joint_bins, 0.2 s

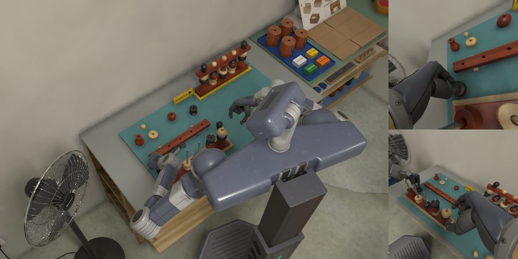R joints 62 55 -81 118 70 -70 26, 401 -78 274, -21 35 -91, 86 50 0, 24, tips 16 19 124, 16 74 125, 7 43 74, -10 41 66, -22 39 59. L joints 88 52 -124 105 6 -58 85, 424 288 64, 7 -13 -99, -86 -51 0, 0, tips 15 -39 124, 17 -50 125, 6 -44 68, -10 -42 61, -21 -40 55. Torso joints 687. Base. Camera -459 505 1650, 52 -23 -82, -39 -92 1

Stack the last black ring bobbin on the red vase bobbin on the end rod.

128 128 128 128 128 128 128 64 128 128 128 128 128 128 128 128 128 128 128 128 128 128 128 129 126 123 123 122 133 132 0 128 128 128 128 128 128 128 128 128 128 128 128 128 128 128 128 128 128 128
